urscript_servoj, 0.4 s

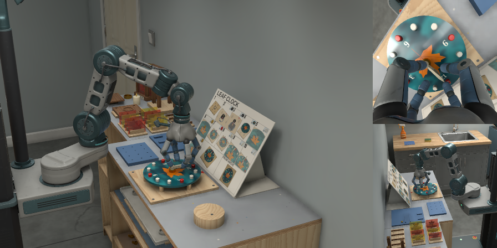R joints -29 68 12 106 2 63 -42, 476 -148 70, -3 0 -100, 100 2 -3, 61, tips 0 -39 157, 31 0 156, 0 41 158, -31 0 155. Torso joints 583. Base. Camera -140 -1639 871, 37 85 -38, 92 -39 0
servoj([-0.5008, 1.1788, 0.2107, 1.8474, 0.0379, 1.1080, -0.7297])
rq_move(159)
set_thumb([0.000, -0.039, 0.157])
set_index([0.031, 0.000, 0.156])
set_middle([0.000, 0.041, 0.158])
set_ring([-0.031, 0.000, 0.155])
set_torso([0.583])
set_base([0.000, 0.000, 0.0000])

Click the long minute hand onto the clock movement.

servoj([-0.5011, 1.1791, 0.2243, 1.8569, 0.0358, 1.0859, -0.7265])
rq_move(182)
set_thumb([0.000, -0.034, 0.156])
set_index([0.030, 0.000, 0.155])
set_middle([0.000, 0.033, 0.156])
set_ring([-0.030, 0.000, 0.155])
set_base([0.000, 0.000, -0.0003])
